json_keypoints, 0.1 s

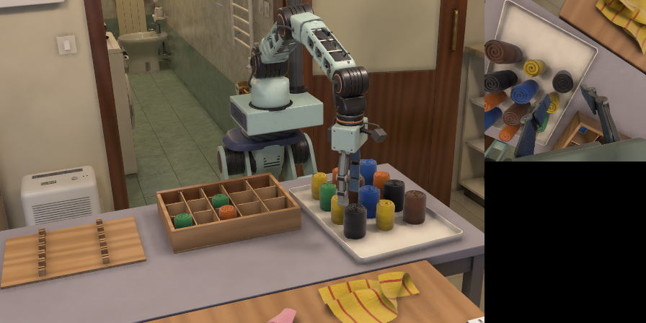R 683 -20 126, -1 0 -100, 71 -70 -1, 74. Base. Camera 1948 -633 801, -89 24 -39, 28 96 -5
{"arm": {"points": [683.6, -20.1, 246.0, 649.8, 13.2, 126.3, 716.3, -52.9, 125.8]}, "base": [0.0, 0.0, 0.000]}

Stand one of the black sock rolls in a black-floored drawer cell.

{"arm": {"points": [693.0, -8.0, 239.0, 659.1, 25.3, 119.3, 725.6, -40.8, 118.8]}, "base": [-0.1, -0.2, 0.000]}
